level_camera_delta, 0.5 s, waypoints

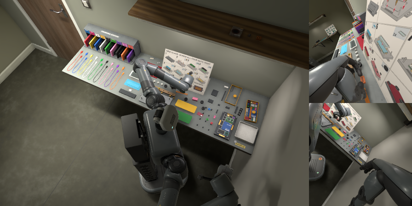R 235 1124 159, 1 97 -24, 50 21 84, 96, tips 17 -13 122, 29 106 123, 6 107 125, -18 107 121. L 60 1453 922, 7 99 11, 93 -3 -36, 6, tips 17 -29 108, 25 -60 109, 6 -44 66, -13 -41 59. Base. Camera 2304, -7 88 47, 100 8 0

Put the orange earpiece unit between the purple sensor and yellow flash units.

R500500500t500500500i500500500r500500500 L509476465481497510494t501497498i500503498m500500500r500500500 B500500500
